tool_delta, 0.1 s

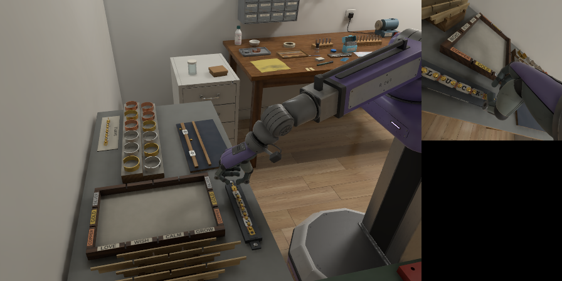R 58 616 680, 1 100 -1, -100 1 -1, 1, tips 18 33 104, 18 63 105, 7 35 85, -9 31 78, -18 32 70. Base. Camera 652, -1 56 83, 100 1 0

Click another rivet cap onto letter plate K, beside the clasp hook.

R467516495502500520499t500500500i500500500m500500501r500500500l500500501 B500500500
